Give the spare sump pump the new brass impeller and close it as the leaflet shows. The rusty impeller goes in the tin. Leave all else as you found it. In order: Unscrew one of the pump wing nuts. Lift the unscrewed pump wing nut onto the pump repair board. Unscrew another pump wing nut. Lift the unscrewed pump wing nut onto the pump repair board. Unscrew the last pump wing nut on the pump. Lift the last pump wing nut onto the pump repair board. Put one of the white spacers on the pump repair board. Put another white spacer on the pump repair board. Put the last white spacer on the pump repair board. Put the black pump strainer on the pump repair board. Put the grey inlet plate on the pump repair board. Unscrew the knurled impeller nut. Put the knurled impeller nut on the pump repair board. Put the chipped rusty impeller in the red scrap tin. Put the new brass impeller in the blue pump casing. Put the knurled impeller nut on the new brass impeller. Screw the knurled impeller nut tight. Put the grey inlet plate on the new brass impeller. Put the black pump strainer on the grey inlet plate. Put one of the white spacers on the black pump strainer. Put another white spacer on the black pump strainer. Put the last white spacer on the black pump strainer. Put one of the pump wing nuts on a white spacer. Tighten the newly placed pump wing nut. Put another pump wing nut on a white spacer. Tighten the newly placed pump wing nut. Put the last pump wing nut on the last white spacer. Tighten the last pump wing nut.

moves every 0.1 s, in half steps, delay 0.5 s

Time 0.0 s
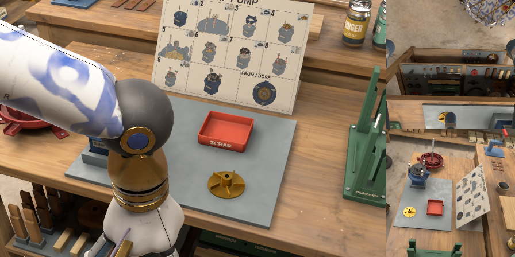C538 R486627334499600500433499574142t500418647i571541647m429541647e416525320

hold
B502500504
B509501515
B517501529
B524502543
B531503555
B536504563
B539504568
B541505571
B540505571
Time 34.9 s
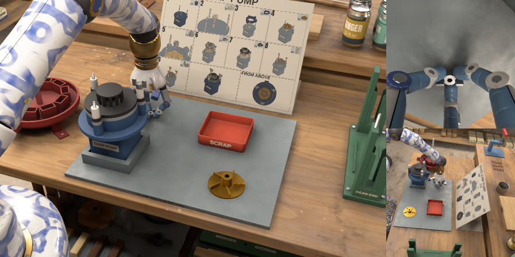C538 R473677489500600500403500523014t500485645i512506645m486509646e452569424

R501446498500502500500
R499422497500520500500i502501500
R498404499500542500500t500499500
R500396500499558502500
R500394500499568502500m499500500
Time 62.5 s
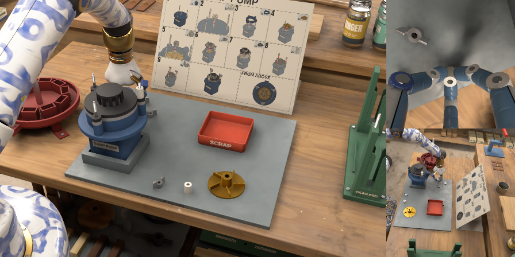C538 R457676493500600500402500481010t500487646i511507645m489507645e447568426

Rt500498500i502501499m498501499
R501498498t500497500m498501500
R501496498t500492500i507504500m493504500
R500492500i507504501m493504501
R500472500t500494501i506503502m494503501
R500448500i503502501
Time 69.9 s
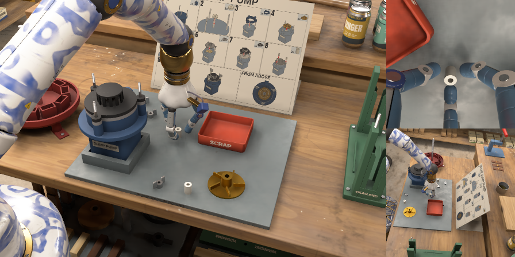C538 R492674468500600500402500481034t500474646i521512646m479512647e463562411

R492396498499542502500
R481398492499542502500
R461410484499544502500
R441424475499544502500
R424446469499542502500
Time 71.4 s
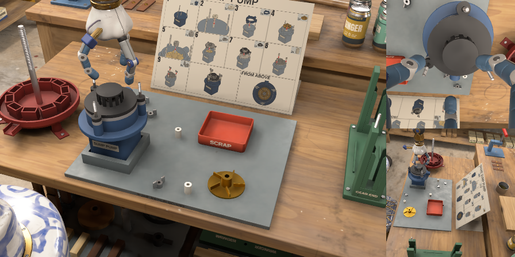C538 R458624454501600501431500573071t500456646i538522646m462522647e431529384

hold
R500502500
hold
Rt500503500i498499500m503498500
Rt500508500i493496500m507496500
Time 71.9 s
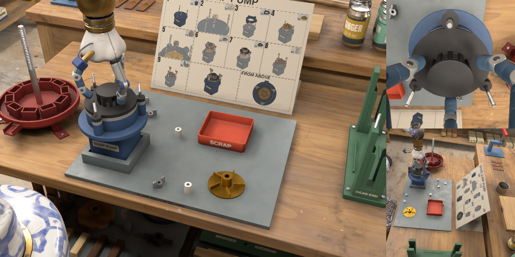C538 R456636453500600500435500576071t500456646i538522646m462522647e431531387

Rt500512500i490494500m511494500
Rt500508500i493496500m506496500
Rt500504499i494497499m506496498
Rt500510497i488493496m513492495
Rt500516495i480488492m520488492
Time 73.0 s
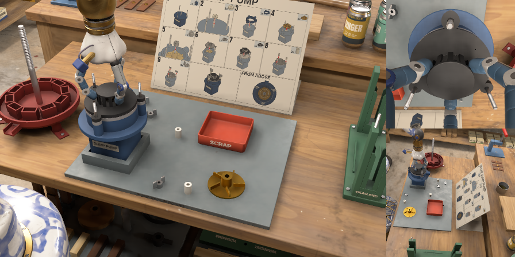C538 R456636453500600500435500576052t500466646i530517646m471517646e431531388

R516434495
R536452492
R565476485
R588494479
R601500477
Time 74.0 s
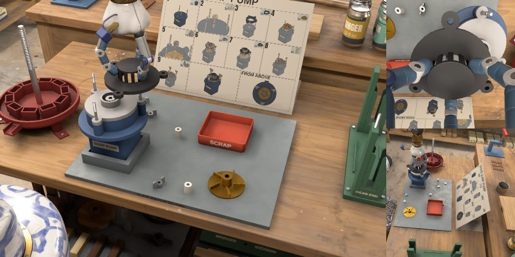C538 R472619450500600500435500576052t500466646i530517646m471517646e432529382

R525588495
R507600499
R499604502
R497606501
R497606501
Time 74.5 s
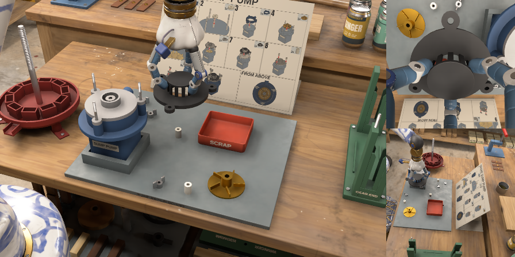C538 R496626444499600500435500576052t500466646i530517646m471517646e444534387

R497602501
R497586501
R497570501
R496546500
R498524499
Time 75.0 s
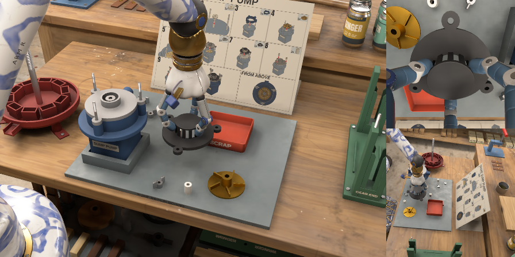C538 R498654444500600500435500576052t500466646i530517646m471517646e452541395

R498510499
hold
hold
R500500500
hold
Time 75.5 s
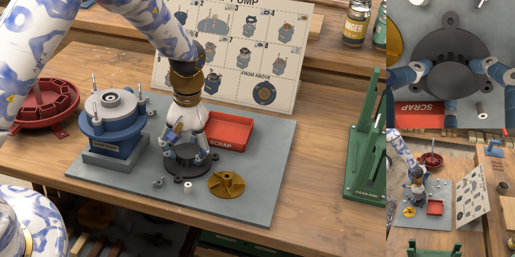C538 R498673444500600500435500576052t500466646i530517646m471517646e459551402

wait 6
Rt500511496i487491495m513492495
R499502502t500503499i496497499m504498499
Rt500499500i501500500m499500500
Rt500499500i501501500m499501500
Rt500499500i501501500m499501500
Rt500498500i502501500m498501500
R500498500t500494500i505504500m495503500
R500490500t500493500m494503500
R498470499t500496500m495503500
R498446499
R500418500
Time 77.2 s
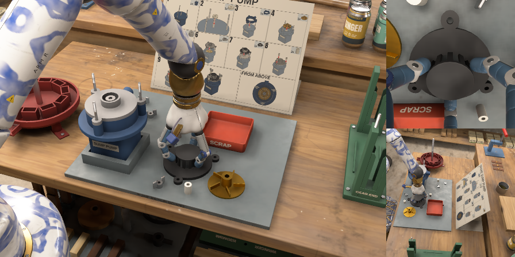C538 R498674444500600500435500576057t500463646i532518646m469518646e460551403

R500400500
R496392498
R491392500
R479396505
R461402509
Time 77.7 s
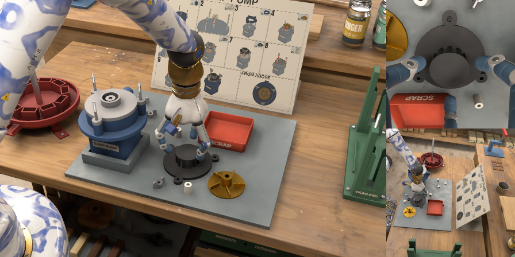C538 R498665444500600500435500576069t500457646i536521646m463521646e457548400

R438418514
R419436520
R406458523
R396478524
R394490525
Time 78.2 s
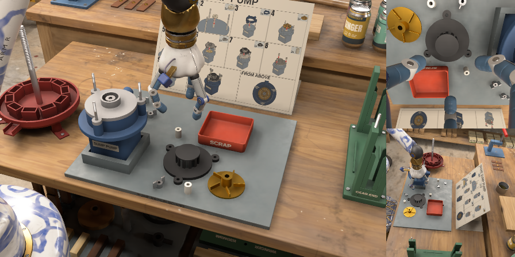C538 R495636445501600501435500576069t500457646i536521646m463521646e447537390

R402500523
R425518517
R451538510501500503500
R476556507
R494564503
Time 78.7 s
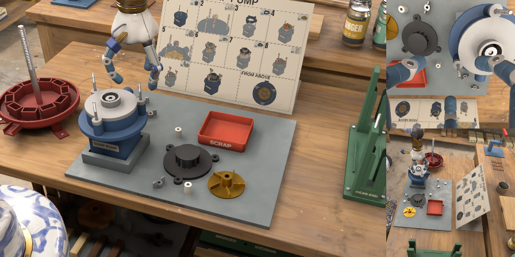C538 R470623450501600500435500576069t500457646i536521646m463521646e434530384

R500554500
R500536500
R500518500
hold
hold
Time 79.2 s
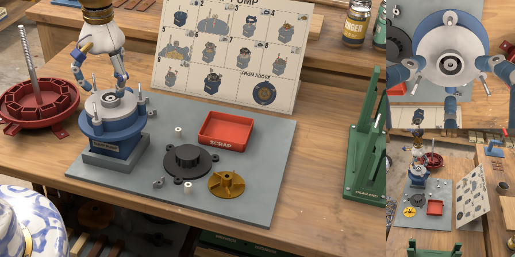C538 R455633453500600500435500576069t500457646i536522646m463521646e430530385

hold
hold
hold
R503498499
hold
hold
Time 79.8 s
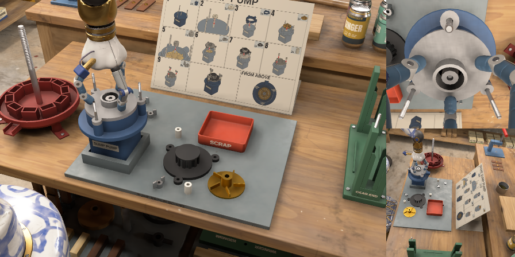C538 R455639453500600500435500576069t500457646i536522646m463521646e432531389

hold
Rt500505500i496497500m504498500
Rt500511500i491494500m509495500
Rt500512500i490494500m510494500
Rt500512500i490494500m510494500
Rt500510500i490495500m510494500
Rt500502499i497498499m503499499
Rt500507497i491494496m508496497
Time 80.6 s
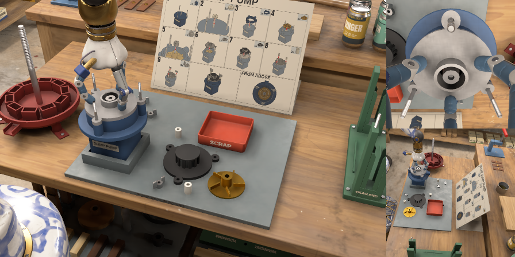C538 R456639453500600500435500576065t500460646i535520646m464520646e432531389

Rt500510495i486491493m512493494
R500494500t500512495i485491493m514492494
R498480499t500513495i483490492m515491493
R498456499t500514494i482489491m517491492
R500430500
R507422504t500514495
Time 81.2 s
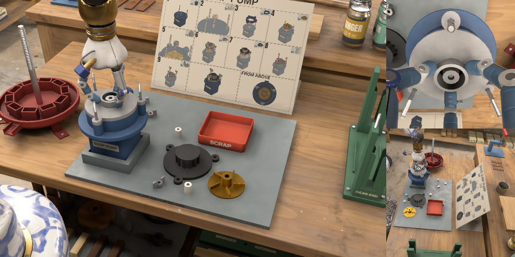C538 R456639453500600500435500576040t500472646i525514646m476514646e432531389

R516434513i482488491
R534458534
R557482555
R572498570
R577504573
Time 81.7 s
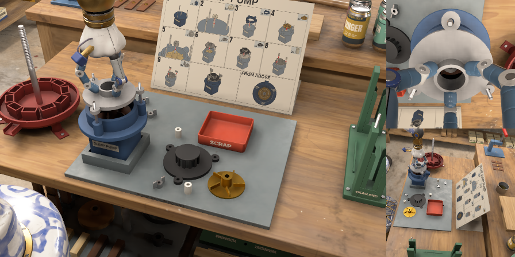C538 R456630453500600501435499576038t500473645i524514646m477513645e430529385

R577510573
R574520573
R572534570
R567550565
R558568556
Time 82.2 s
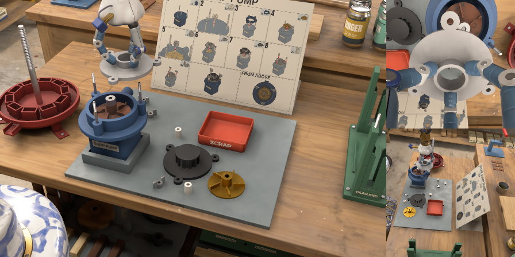C538 R467620465499600500435500576038t500473646i524514646m477513645e436534393

R548584546501500498500
R536594535
R524602524
R513606514
R505606507
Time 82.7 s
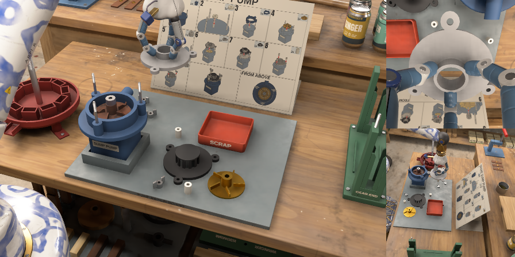C538 R487628484499600499435500576038t500473646i524514646m477513645e450553413

R501600503
R500586500
R500562500
R500538500
R498518499
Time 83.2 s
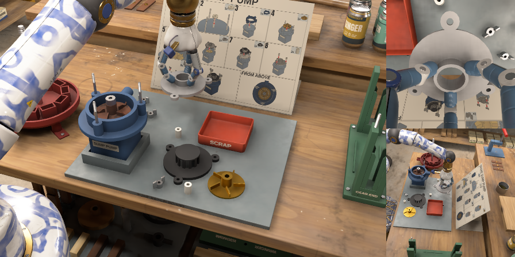C538 R495654493499600499435500576038t500473646i524514646m477513645e457573423

hold
hold
hold
Rt500511496i486491494m512493495
Rt500504499i495497499m504498499
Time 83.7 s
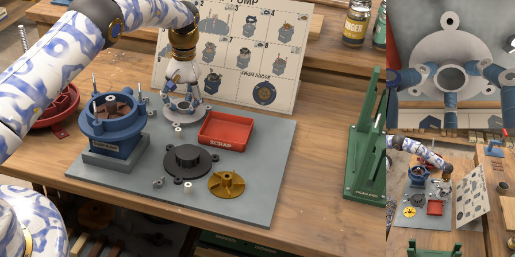C538 R496674493500600500435500576038t500473646i524514646m477513645e459582426

Rt500499500i501500500m499500500
Rt500499500i501501500m499501500
Rt500498500i501501500m499501500
Rt500498500i502501500m498501500
R500498500t500495500i504502500m496502500
R500492500t500495500i504502500m495503500
R500472500t500496500i503502500m496502500
R500448500500508500500m497502501
R500428500500542500500t500499500
R498420499500576500500
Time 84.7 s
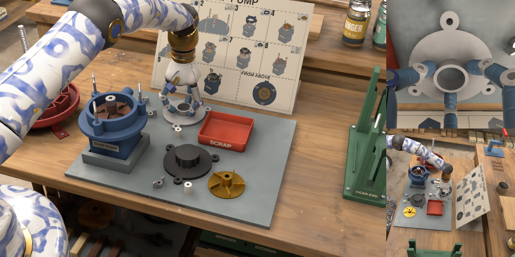C538 R496675493500600500435500576044t500470646i526515646m474515646e459582426

R497420496502594501500
R496424495501602503500
R491426491499606502500
R487428486499606502500
R479432480499606502500
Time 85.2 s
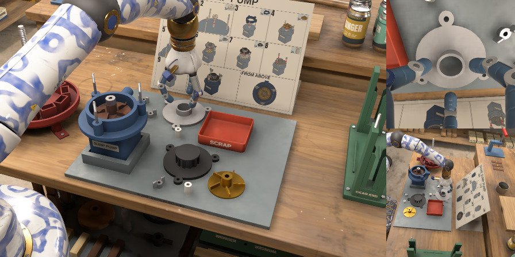C538 R496665493500600500446500584054t500465646i530517646m469518646e457577425

R475436475499606502500
R469440470500606500500
R462446464500606500500
R459456458499608502500
R456466456501606503500
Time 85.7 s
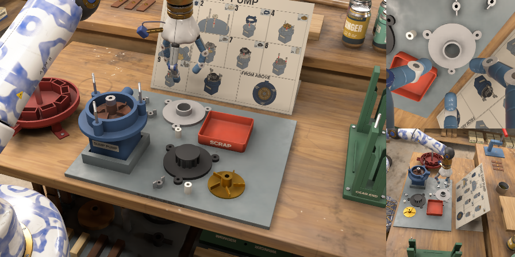C538 R494643491500600500539500592055t500465646i531518646m469518647e451566423

R451474451499606502500
R448480449499606502500
R448486449499606502500
R448492449499606502500
R446496448499606502500e447470463
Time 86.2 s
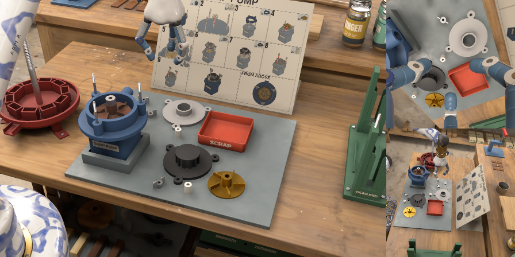C538 R485628482500600500599500514055t500465646i531518646m469518647e439551415

R446498448498606504500
R445500446498598504500
R449502448497584501500
R462508461497552501500
R476514478497522501500
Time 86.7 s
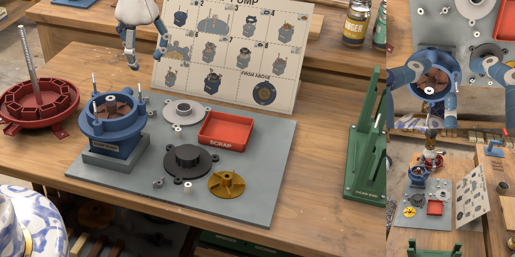C538 R471623468500600501564501423055t500465646i531518646m469518647e424538404

R489512492
hold
R500500500
hold
R500502500t500502500i498499500m502499500
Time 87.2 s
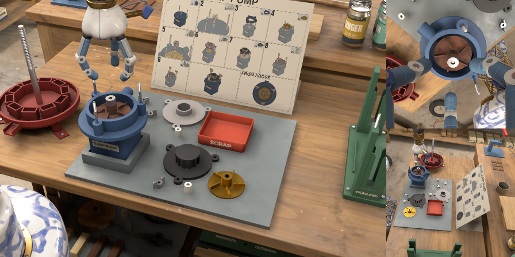C538 R457624454500600501488501401055t500465646i531518646m469518647e415531391

R500510500t500507500i493496500m507496500
R500522500t500509500m508496500
R502528501t500504499i495497498m506497498
R502532501t500500501i499500500m501499500
R500538500t500503501i497499501m503498501
R498542499i498499501
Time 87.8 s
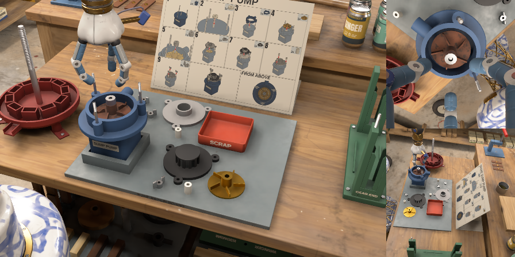C538 R456625453500600500486500401054t500465646i530517646m469518646e414530390

R500538500t500504500i497498501m503498500
R501528498t500507498i493496498m508495497
R501516498t500501500i499499500m501499500
hold
hold
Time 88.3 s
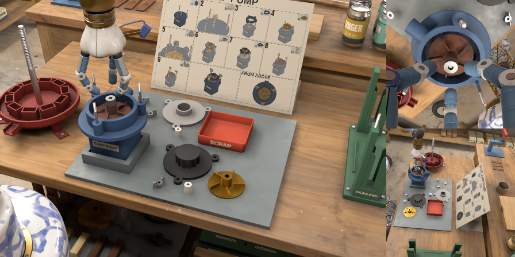C538 R456634453500600500486500401040t500472647i524514646m476514646e414532395

hold
Rt500506500i496497500m505497500
R500498500500498500500t500511500i491495500
R500500500500494500500t500506500m505497500
R500500500500490500500t500501500i496498500m505497500
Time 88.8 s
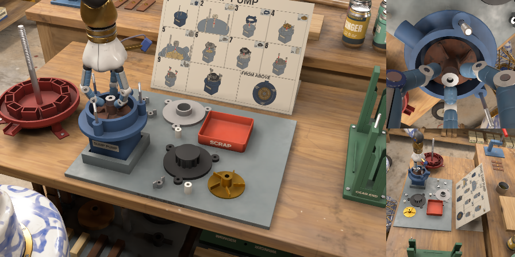C538 R456640453500600500486500401030t500477647i520512646m480511647e414534398

R500500500500476500500t500505498i497498498m504498498
R500500500500456500500t500512495i490494494m511494494
R500500500500428500500t500517492i483489489m518491489
R500498500501400498500t500518491i481487488m520489488
R501498498501388498500t500517491i481487488
R501498498500388500500
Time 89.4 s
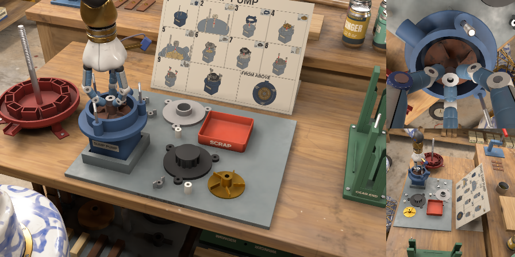C538 R456640453500600500490500400019t500482647i514508647m484509647e414534398

R500498500498388499500i482486488m519490488
R500498500501388498500
R501498498500386500500
R503498499500386500500
R502498501500388500500
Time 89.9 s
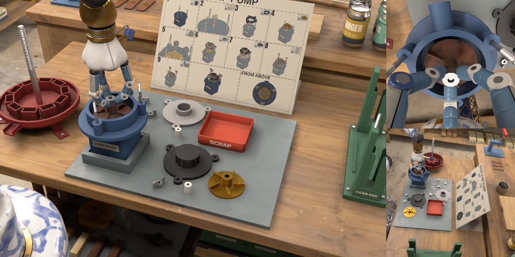C538 R456640453500600500561500421015t500485647i513509646m486508646e418533396

R500498500501388498500
R500498500501386498500
R500498500498386499500
R502498501498388499500
R500498500500388500500
